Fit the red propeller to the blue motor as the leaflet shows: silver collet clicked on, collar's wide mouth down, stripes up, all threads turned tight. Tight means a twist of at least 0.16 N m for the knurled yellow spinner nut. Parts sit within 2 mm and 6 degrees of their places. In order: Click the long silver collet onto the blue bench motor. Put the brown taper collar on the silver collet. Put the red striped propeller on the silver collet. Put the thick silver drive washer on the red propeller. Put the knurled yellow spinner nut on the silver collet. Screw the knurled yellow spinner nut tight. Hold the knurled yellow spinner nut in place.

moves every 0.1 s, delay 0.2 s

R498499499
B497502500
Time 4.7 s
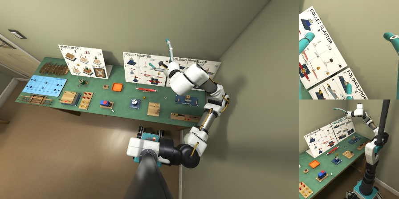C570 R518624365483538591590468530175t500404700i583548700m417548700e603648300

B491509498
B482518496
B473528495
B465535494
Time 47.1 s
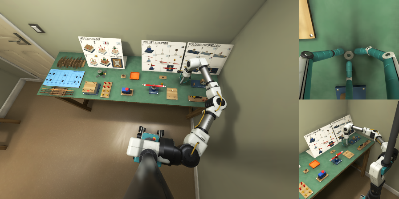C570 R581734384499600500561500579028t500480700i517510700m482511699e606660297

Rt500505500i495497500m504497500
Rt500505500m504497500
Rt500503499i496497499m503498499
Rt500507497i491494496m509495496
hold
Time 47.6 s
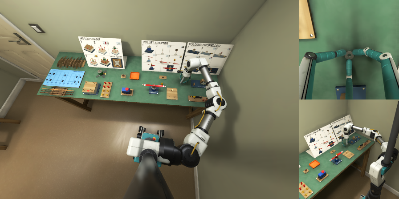C570 R581733384499600500561500579019t500485700i514508700m485509700e606660297

Rt500507498i491495497
Ri492495497m508495497
Rt500507498i490494496m509495497
Rt500508498i489494496m511494497
Rt500509497i488493495m512493496
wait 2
R499496499
R499490499
R496477498
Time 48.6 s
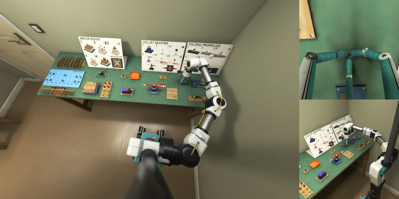C570 R581733384500600500561500579011t500489698i510506699m489507698e605660297

R491464497500499500500
R481455494500496499500
R469453491500494499500
R456456487500491500500
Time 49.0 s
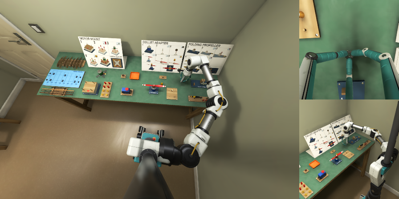C570 R580728383500600500561500579011t500489698i511506699m489507699e605658297

R446461484500490500500
R441465482500488500500
R438468482499488500500
R437472482499488500500
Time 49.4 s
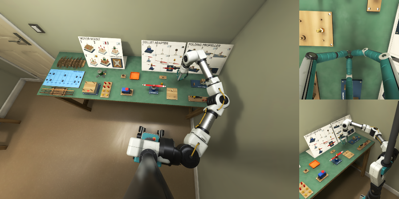C570 R565712379500600501552499585011t500489698i511506699m489507699e604652298

R435478482499488500500
R434486481500487500500e478492514
R432492480500487500500
R432497480500488500500
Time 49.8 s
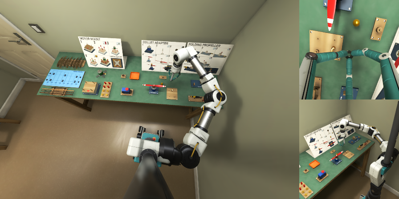C570 R545703373500600500539500592011t500489698i511506699m489507699e598648303

R432499481500488500500
R435501482499489501500
R441502483499489501500
R454503486500492501500
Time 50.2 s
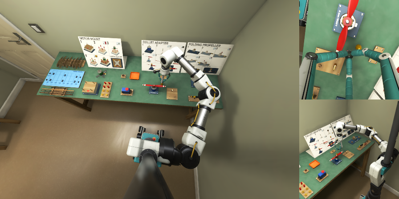C570 R522702367501600501526499597011t500489698i511506699m489507699e589645308

R467502490500494501500
R482501494
hold
hold
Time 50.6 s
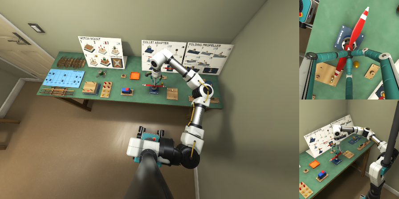C570 R508703362500600500517500599011t500489698i511506699m489507699e580646312

hold
hold
hold
R498501498501500499500
R498504498
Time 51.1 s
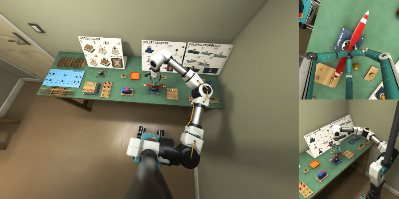C570 R507703362499600500516500599011t500489698i511506699m489507699e579646312

R498508498
R499510498
R499511499
R499509499
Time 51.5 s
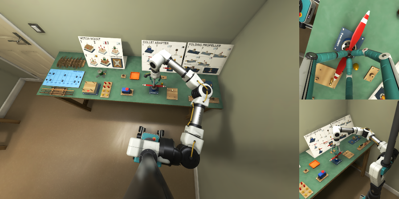C570 R507705362500600501516499599011t500489698i511506699m489507699e579647312

R499506499
hold
hold
hold
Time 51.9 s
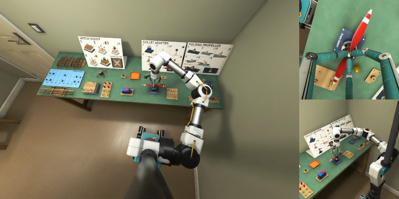C570 R507708362500600501516499599011t500489698i511506699m489507699e580648312

Rt500508497
R499498499t500503498i493496497m507496497
Rt500495500i502501500m498501500
Rt500489501i508505501m492504501
R499495501500501500500t500488502i510506501m491505501
R500491504500502500500t500496501i505503501m496502501
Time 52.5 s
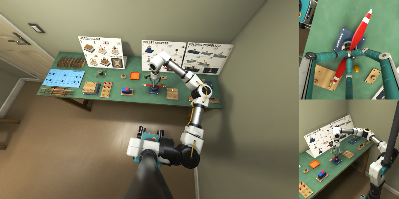C570 R507708362500600501516499599012t500488698i511506698m489506698e580649312

R504486514500508500500t500496500i505503500m496503500
R508484524500514500500t500495500i505503500m495503500
R512490535500522500500
R514501539500527500500t500497500
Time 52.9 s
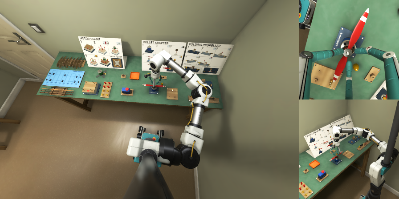C570 R507706363500600500519500598030t500478699i519511699m482511699e579647312

R515519534500532499500
R516533525501534499500
R521540514501533500500
R526538505501531500500
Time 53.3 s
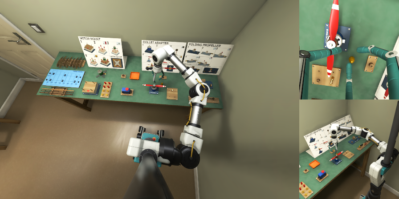C570 R512705375500600499546501589042t500473699i524514699m477514699e575646314

R529528500501525500500
R526518497501519500500
R517508497501511500500
hold
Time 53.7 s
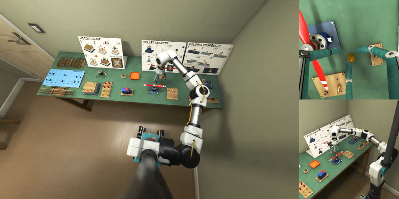C570 R520718379500600500575500566042t500473699i524514699m477514699e579653312

R501500499
hold
hold
R502502499
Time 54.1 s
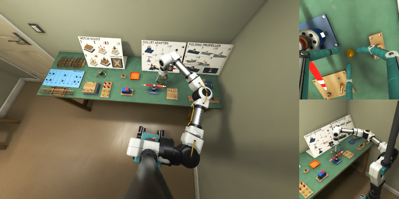C570 R525721379500600501581500559042t500473699i524514699m477514699e583654311

R505507499t500502500i498499500m501499500
R508515498t500504499i494497499m505497499
R509521498t500502500i498499500m501499500
R507524498t500504499i495497499m505497499
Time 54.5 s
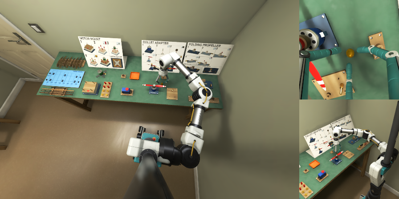C570 R525722379500600501581499559042t500473699i524513699m477514699e583655311

R504524499t500499501i502501501m499501501
R501518499
R499512499
Ri501501500
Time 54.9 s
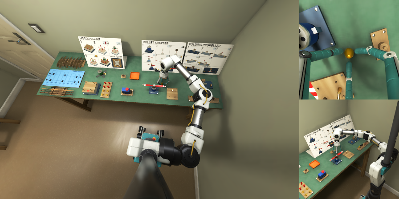C570 R528729378500600501581500559032t500477699i519511699m481511699e585658310

Rm499500500
hold
Rt500506500i495497500m505497500
Rm505497500
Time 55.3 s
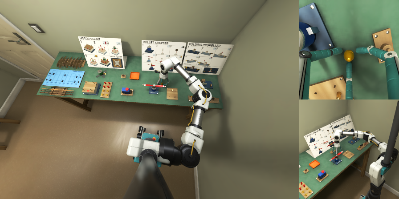C570 R528733378500600501581500559038t500475700i522513700m478513700e585660309

Rt500506500i495497500m505497500
Rt500506500i495497500m505497500
Rt500506500i495497500m505497500
Rt500501500i499499500m501500500
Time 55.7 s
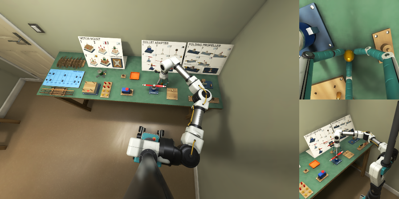C570 R528733378500600501581500559025t500481700i516510700m483510700e585660309

Rt500506498i493496497m508496497
Rt500511495i486492494m514492494
Rt500515494i481489492m519488492
R499499499
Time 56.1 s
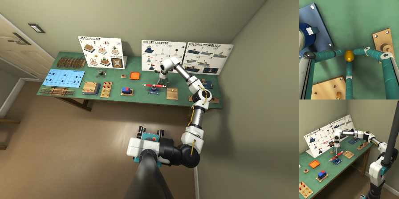C570 R528733378500600501581500559022t500483700i515509700m485509700e585660309

hold
Rt500513496
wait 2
R499494499
R499487499499500500500
R498473498499499500500
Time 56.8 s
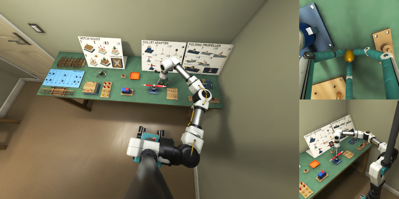C570 R528733378500600501581500559021t500484699i514509699m485509700e585660309

R496460497500497500500
R491448493500493500500
R486440489500488500500
R478443483500482500500
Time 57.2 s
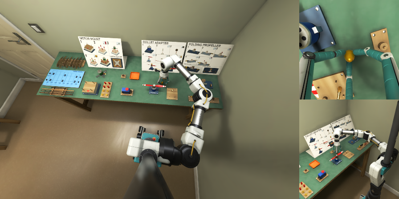C570 R528726378500600500580500560021t500484699i514509699m485509700e585657310

R471450478500478499500
R464466472500476499500
R459479468499476500500
R459493469499479500500
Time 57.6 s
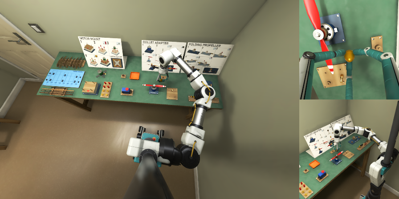C570 R522708374500600501568500573021t500484699i514509699m485509700e584648310

R464499473499482500500
R476501481
R487501490500494500500
R496500496
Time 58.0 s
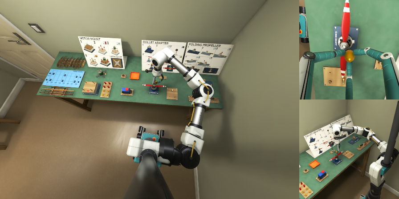C570 R509703364500600500548500588021t500484699i514509699m485509700e580646312

hold
hold
hold
R499501499
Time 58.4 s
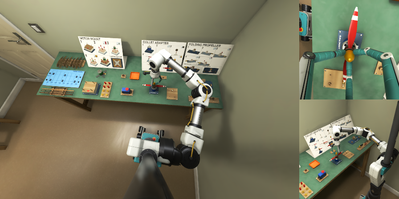C570 R507703361500600500543500590021t500484699i514509699m485509700e579646312

R500503499
R500506499
R499507499
R499506499
hold
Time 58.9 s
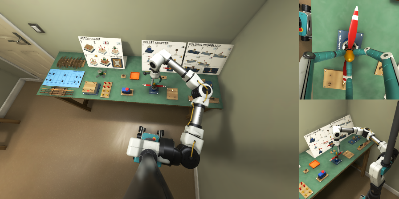C570 R507705361500600500543500590021t500484699i514509699m485509700e579647312

hold
R499500499500523500500
R498500500500546500500
R498500500500565500500t500512497i481491493m517487493
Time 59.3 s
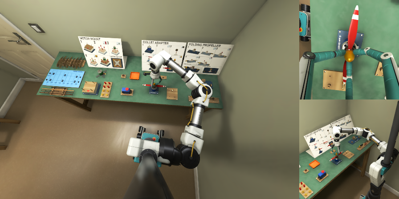C570 R507706362500600500543500590020t500484699i514509699m485509699e579647312

R498500500500571500500
R498500500500573500500
R499500500500573500500
R499500500500573500500
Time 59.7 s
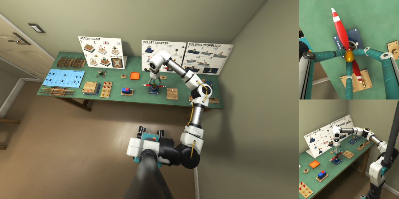C570 R507706362500600500581500558020t500484699i514509699m485509699e579647312

R499500500500572500500
R499500500500573500500
R499500500500573500500
R499500500500573500500
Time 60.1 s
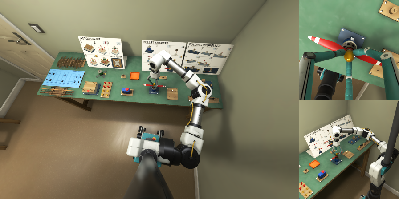C570 R507706362500600500595500469021t500484699i514509699m485508699e579648313

R499500500500573500500
R499500500500573500500
R499500499500573500500
R499500499500572500500
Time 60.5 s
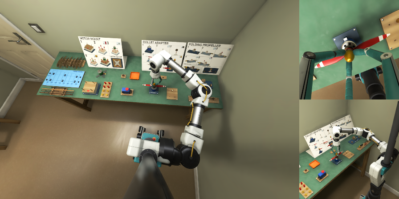C570 R507706362500600499540500409020t500484699i514509699m485509699e579648313

R499500499500572499500
R499500499500572499500
R499500499500573499500
R500501499500573500500
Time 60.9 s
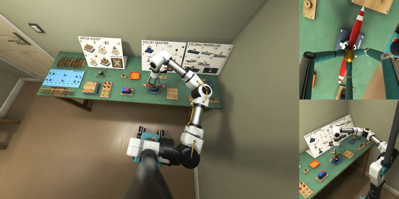C570 R507706362499600500459499409020t500484699i514509699m485508699e579648312

R500501499500573500500
R499500499500573500500
R499500499500569500500
R499500499500550500500
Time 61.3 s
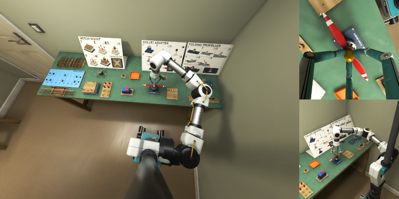C570 R507706362500600500405500469020t500484699i514509699m485509699e580648312

hold
hold
hold
hold
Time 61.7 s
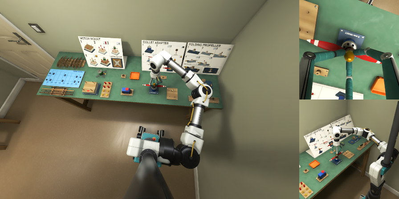C570 R507706362500600500405500531020t500484699i514509699m485508699e580648312

Rt500510497i487492495m514491495
R499499499500495499500t500503499i495497498m505497498
R499499499500475499500t500499500i501500500m499500500
R498499500500451500500t500499500i501501500m499500500
R498499500500433500500t500498500i502500500m499501500
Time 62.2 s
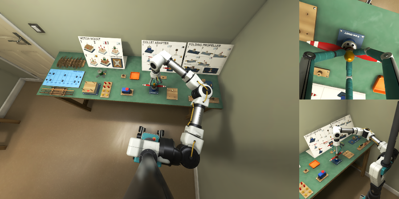C570 R507706362500600500405500532021t500484699i515509699m485509699e580648312

R498499499500426500500t500498500i502501500m499502500
R498499499501424500500t500496500i503501500m497502500
R499499499501423500500i502501500
R499499499500423500500
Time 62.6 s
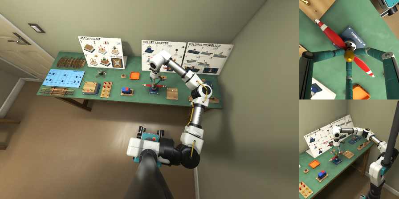C570 R507706362500600500405500468026t500481700i517510699m483510700e579648312

R499499499500424500500
R498499499500424500500
R499499499500424500500i501500500
R499499499501423500500
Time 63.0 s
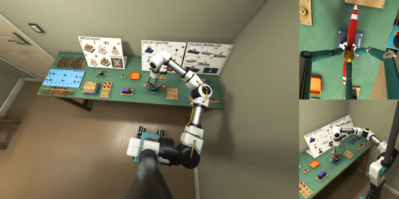C570 R507706362500600500465500406032t500478700i519511700m480511700e579648312

R499499499501423500500
R499499499501423500500
R499499499500424500500
R499499499500424500500
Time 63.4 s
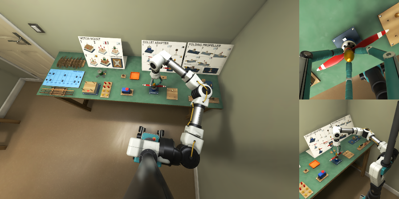C570 R507706362500600500551500414032t500478700i520511700m480511700e580648312

R499499499500424500500
R499499499500424500500
R499499499500424500500
R499499499500424500500
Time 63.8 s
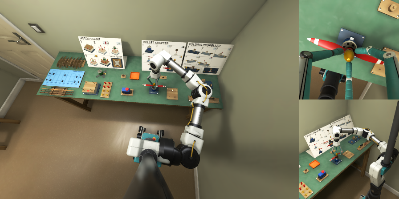C570 R507706362500600500599500485032t500478700i520511700m480511700e579648312

R498499499501423500500
R498499499501423500500
R499499499500423500500
R499499500500424500500
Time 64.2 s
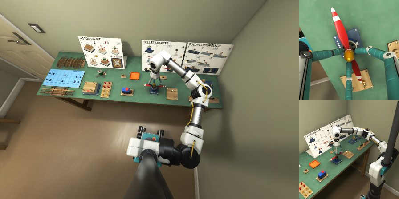C570 R507706362500600500574500567032t500478700i520511700m480511700e579648312

R499499500500428500500t500503500i497499500m503499500
R499499499500448500500t500505500i495497500m505498500
R499499499500471500500t500505500m505497500
R499499499500488499500t500505500i496497500m505497500
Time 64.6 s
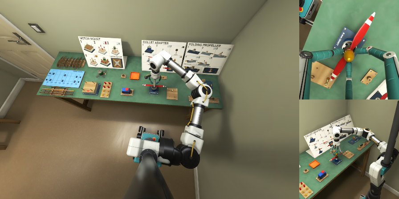C570 R507706362500600500506500600032t500478700i520511700m480511700e580648312

R499499499500500500500t500501500i499499500m501499500
R499499499500523500500t500506498i493495497m508496497
R499499499500548500500t500511495i486491494m514492494
R499499499500567500500t500515494i482489492m518490492
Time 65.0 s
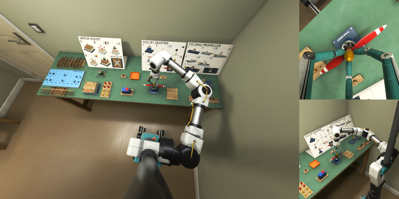C570 R507706362500600500470500595023t500482700i516509700m484509700e579648312

R498499499500575500500t500514495i481491493m516489493
R498498499500577500500
R498498499500577500500i481492493
R498498499500577500500
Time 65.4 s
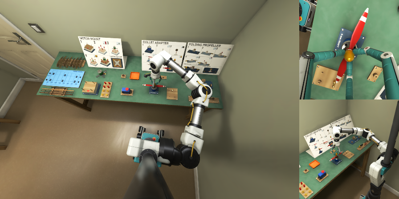C570 R507706362500600500533500594021t500483699i515508699m487509699e580648312

R499498499500577500500
R499498499500577500500
R499498499500578500500
R499499499500578500500
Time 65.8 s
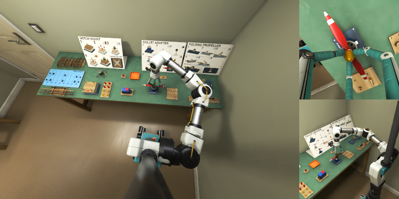C570 R507706361500600500594500533021t500484699i515508699m486509699e580648312

R499499499500578500500
R499498499500577500500
R499498499500577500500
R499498499500577500500t500513496m515488493
